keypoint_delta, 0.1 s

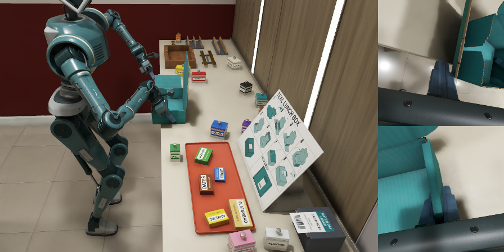R -60 830 1288, 56 83 4, 7 0 -100, 9. L -172 797 1634, 55 70 -46, 7 -59 -81, 0. Base. Camera 1678, 1 56 83, 100 -2 0

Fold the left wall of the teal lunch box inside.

R499506500502498492502498509 L517472488481486458477532520 B500500500
